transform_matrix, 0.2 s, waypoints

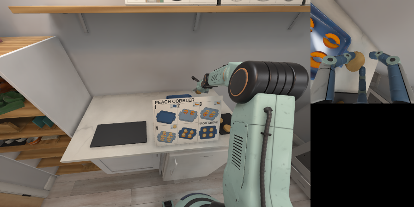R 698 -211 169, 67 -22 -71, 7 -93 35, 41, tips 0 -28 146, 24 14 147, -26 15 146. Base. Camera 52 203 656, 72 -7 -69, -9 -100 0
matrix: 0.741 0.070 0.668 0.698 0.285 -0.933 -0.218 -0.211 0.608 0.352 -0.712 0.169; gripper: 0.041; thumb: 0.000 -0.028 0.146; index: 0.024 0.014 0.147; middle: -0.026 0.015 0.146
base: 0.000 0.000 0.000

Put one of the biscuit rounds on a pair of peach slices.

matrix: 0.718 0.159 0.678 0.715 0.348 -0.925 -0.152 -0.155 0.603 0.345 -0.719 0.153; gripper: 0.040; thumb: 0.000 -0.027 0.146
